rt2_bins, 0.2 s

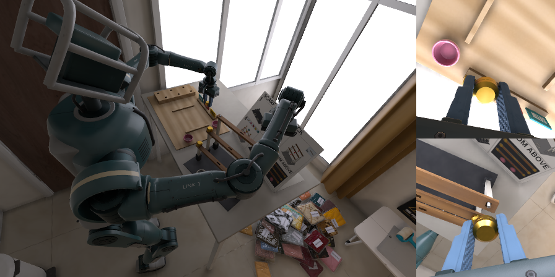R 580 -99 300, -1 0 -100, 86 -50 -1, 28. L 496 369 141, 0 0 -100, -49 87 0, 28. Base. Camera 158 -492 869, 26 62 -74, 95 -31 8

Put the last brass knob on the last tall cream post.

0 128 128 128 128 128 128 255 126 102 148 127 127 157 253 128 128 128
